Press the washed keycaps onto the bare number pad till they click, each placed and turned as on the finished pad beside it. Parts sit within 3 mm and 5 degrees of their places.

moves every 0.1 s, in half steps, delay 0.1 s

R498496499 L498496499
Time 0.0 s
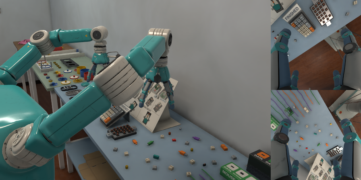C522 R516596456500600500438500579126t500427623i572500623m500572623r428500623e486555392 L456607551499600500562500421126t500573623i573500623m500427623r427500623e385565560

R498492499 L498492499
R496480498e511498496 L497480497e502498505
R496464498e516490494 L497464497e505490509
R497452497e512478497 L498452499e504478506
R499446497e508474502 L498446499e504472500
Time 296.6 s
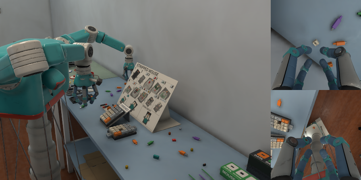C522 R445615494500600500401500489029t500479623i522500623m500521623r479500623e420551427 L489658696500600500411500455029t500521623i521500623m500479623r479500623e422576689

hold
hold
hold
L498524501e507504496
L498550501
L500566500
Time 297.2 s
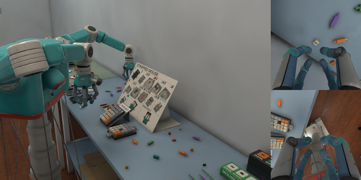C522 R445615494500600500401500489029t500479623i522500623m500521623r479500623e420551427 L488660696500600500408500461029t500521623i521500623m500479623r479500623e423576689

L500570500
L500556500
L498536501
L498516501
hold
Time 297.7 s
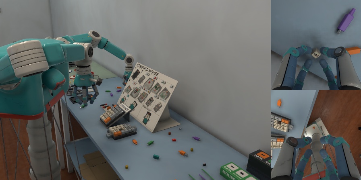C522 R445615494500600500401500489029t500479623i522500623m500521623r479500623e420551427 L489676696500600500408500461029t500521623i521500623m500479623r479500623e427584687

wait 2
Lt500496500i494500500m500504500r505500500
hold
L500494500t500496500i494500500m500504500r505500500
L500494500500502500500t500496500i494500499m500505500r505500499
Lt500496500i494500499r505500499
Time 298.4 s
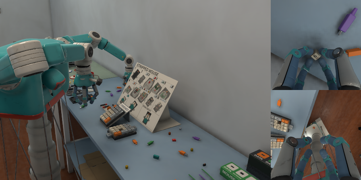C522 R445615494500600500401500489029t500479623i522500623m500521623r479500623e420551427 L489676696500600500408500461022t500517623i516500624m500482623r483500623e427585687

L498498499t500496500i494500500m500505500r505500500
Lt500496500i495500500m500505500r504500500
L498498501t500501500i501500500m500505500r499500500
Lt500501500i501500499m500505500
Lt500496498i493500496m500504497r507500497
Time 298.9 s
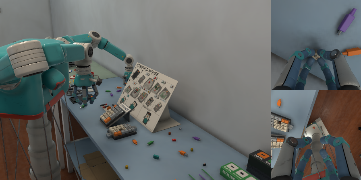C522 R445615494500600500401500489029t500479623i522500623m500521623r479500623e420551427 L489676696500600500408500461013t500514623i513500624m500488624r486500624e427584687

Lt500492496i487500494m500508495r512500495
Lt500491496m500508495r512500495
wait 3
Li489501495r511501495
hold
hold
L498472499500498500500
L494444493500494500500
L481430470500484500500
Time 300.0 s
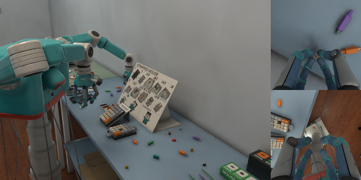C522 R446615494500600500401500489029t500479623i522500623m500521623r479500623e420551427 L488672695500600500408500460010t500513623i511500623m500489623r487500623e427583688

L468428443499474498500
L456440421500470500500
L449458413500470500500i489501495r511501495
L448466409498470501500i489501495r511501495
L447470407498470501500i489501495r511501495
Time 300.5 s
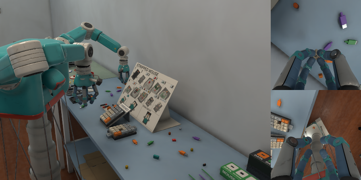C522 R445615494500600500401500489029t500479623i522500623m500521623r479500623e420551427 L478657677501600501421501439010t500513623i511500624m500489623r487500623e416570691

L447478405498470501500i489502494r511501494
L446484403498470501500i489502494r511502494
L448488403498470501500
L453492399498470501500i492500496m500505497r506500497
L461494397499468502500t500501502i500500501m500499502r499500502e542512487
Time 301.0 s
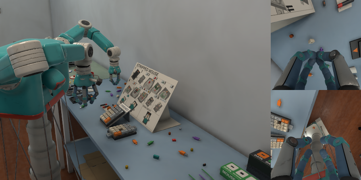C522 R445615494500600500401500489029t500479623i522500623m500521623r479500623e420551427 L464652650501600500441500419002t500508621i507500622m500493621r493500621e413567692

L469492395499468502500t500500502i498500501m500500502r500500502
L479492394500470500500t500499502i497500501m500501502r501500502
L487492393500470500500t500496501i495500500m500504501r504500501
L495492391498468501500t500495500m500505500r505500500
L496494416498476501500t500495499i497500498
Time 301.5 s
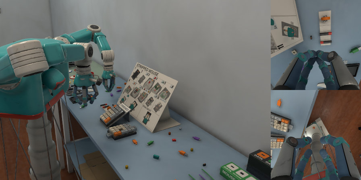C522 R445615494500600500401500489029t500479623i522500623m500521623r479500623e420551427 L458651621500600500466500406003t500508624i507500625m500492624r492500624e429573685

L499494461t500494497i490500495m500508496r508500496
Lm500509495r509500495
L497498503500498500500t500494497
Lm500508496r508500496
hold
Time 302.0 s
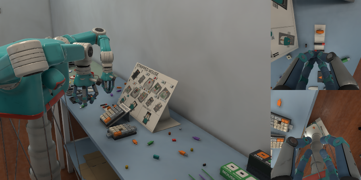C522 R445615494500600500401500489029t500479623i522500623m500521623r479500623e420551427 L458650613500600500474500403001t500507624i506500625m500493624r493500624e438577680

L500494508498494499500i491500496m500507496r507500496
L502488529495478497500t500497498i495500497m500504497r504500497
L503480553491462497500t500500499i500500498m500500499r500500499
L506472575484446494500t500502499i503500498m500498499r498500499
L508468589480434496500t500501499i502500499m500499499r499500499
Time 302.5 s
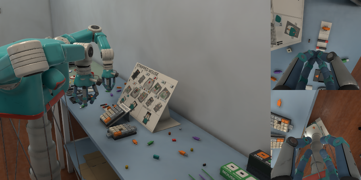C522 R445615494500600500401500489029t500479623i522500623m500521623r479500623e420551427 L459648621503600495495495400003t500508624i508500624m500492624r492500624e431574685

L508470596479430498500r499500499
L509478595477430499500
L510500591475432501500
L510528583474434504500
L508556571473434508500r501500500
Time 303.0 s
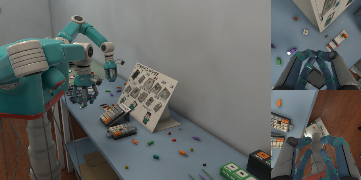C522 R445615494500600500401500489029t500479623i522500623m500521623r479500623e420551427 L462644646513597478557475422005t500509623i509500623m500491623r491500623e402560692

L513572544474434510500
L528572502472434510500
L537560470474442510500
L531538457481460508500
L522516462489478505500
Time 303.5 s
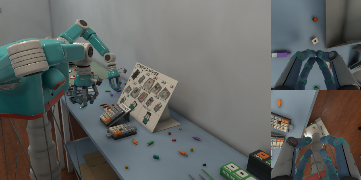C522 R445615494500600500401500489029t500479623i522500623m500521623r479500623e420551427 L469662649521591464592469475005t500509623i509500624m500491623r491500623e406566693

L509502481
L501498496
hold
hold
L503514497
L507532496
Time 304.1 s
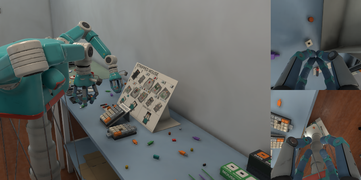C522 R445615494500600500401500489029t500479623i522500623m500521623r479500623e420551427 L471663645522590463593470481005t500509623i509500624m500491623r491500623e410569693

L508538498e527520494
L506534498e522518496
L504524499e514516498
L498518501
hold
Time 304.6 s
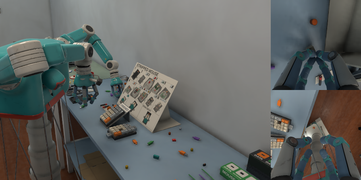C522 R445615494500600500401500489029t500479623i522500623m500521623r479500623e420551427 L472673644522590463593470481005t500509623i509500624m500491623r491500623e416575692

L496500501
L490498509
L482498516
L478498519
L478498519
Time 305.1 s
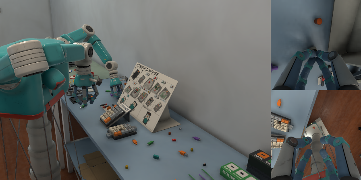C522 R445615494500600500401500489029t500479623i522500623m500521623r479500623e420551427 L471674646522590463593469481005t500509623i509500623m500491623r491500623e415574692

L477502521
L478500519t500499500
L477500519
L480498516
L486494510t500498499
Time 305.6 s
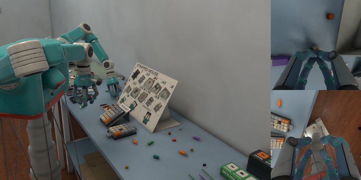C522 R445615494500600500401500489029t500479623i522500623m500521623r479500623e420551427 L465674651522590463593469481005t500510624i509500624m500491623r491500623e410571693

L495488504
hold
hold
Lt500500499
Lt500501500
L500494500t500504500i504500500m500496500r496500500
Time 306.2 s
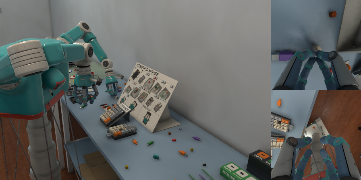C522 R445615494500600500401500489029t500479623i522500623m500521623r479500623e420551427 L463672652522590463593469481004t500509623i509500624m500491623r491500623e408570694

L499476498506504500500t500512500i512500500m500488500r488500500
L498458499516512504500
L497454497534530511500i509500500
L498460499551546516500
L501468502551544516500
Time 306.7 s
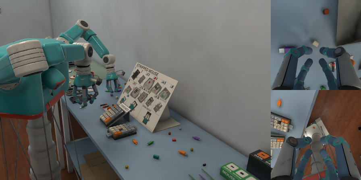C522 R445615494500600500401500489029t500479623i522500623m500521623r479500623e420551427 L463664652512597478590480461027t500521623i520500623m500480623r480500623e408567693

L501474502538534516500
L499484502520518511500
L497494503507506504500
hold
hold
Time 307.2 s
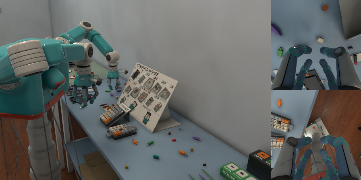C522 R445615494500600500401500489029t500479623i522500623m500521623r479500623e420551427 L463660653500600500580500440029t500521623i521500623m500479623r479500623e414569692

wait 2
L514506492500484500500
L529516485500468500500
L537530485500456500500
L535542485498450501500
L520538490498464501500
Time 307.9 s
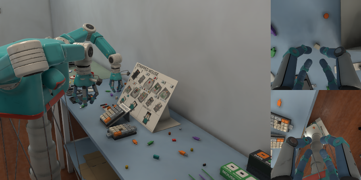C522 R445615494500600500401500489029t500479623i522500623m500521623r479500623e420551427 L468665651500600500591500458029t500521623i521500623m500479623r479500623e420574690

L505528496500484500500e519512492
L500520500501494498500e511506495
L500512500
L498506501
L498500501
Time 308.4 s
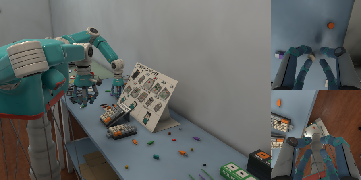C522 R445615494500600500401500489029t500479623i522500623m500521623r479500623e420551427 L471673649500600500597500475028t500521623i521500623m500480623r479500623e425578688

Lm500499501
hold
Lm500498501
L496500501
L494500502
L492500502
L490500503m500497502
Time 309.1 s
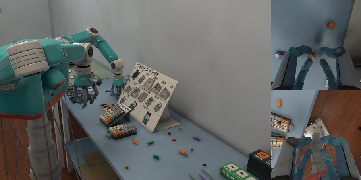C522 R445615494500600500401500489029t500479623i522500623m500521623r479500623e420551427 L471673650500600500597500475027t500521623i521500623m500480622r479500623e425578688

L490500503
L492500502m500496502
L492500502
L492498502
L490496503m500501500
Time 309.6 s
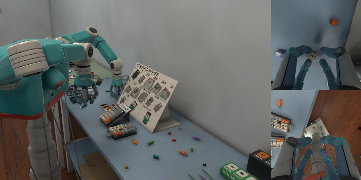C522 R445615494500600500401500489029t500479623i522500623m500521623r479500623e420551427 L469673650500600500597500475031t500521623i521500623m500477624r479500623e424578689

L490492503m500502499
L490472501
L487450500
L479442498
L472446498
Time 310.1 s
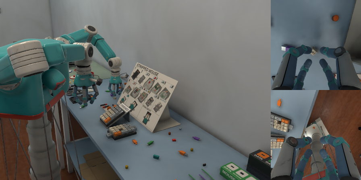C522 R445615494500600500401500489029t500479623i522500623m500521623r479500623e420551427 L466667650500600500597500475029t500521623i521500623m500478623r479500623e420574690

L481468499
hold
hold
hold
hold
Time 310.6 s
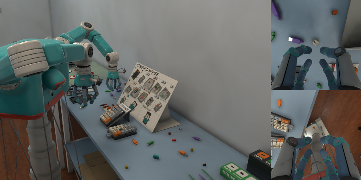C522 R445615494500600500401500489029t500479623i522500623m500521623r479500623e420551427 L463660650500600500597500475029t500521623i521500623m500478623r479500623e416570691

L501518504
L504542505500498500500
L506556505500496500500
L504556505
L501546504
